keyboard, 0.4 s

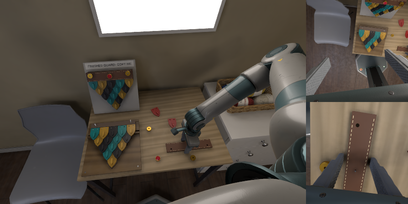R 174 753 322, 0 100 0, -11 0 99, 62. L -361 78 377, 0 100 0, 93 0 37, 128. Base. Head -21 50. Camera 768, 0 77 64, 100 0 0

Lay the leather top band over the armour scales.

R> r1 x25
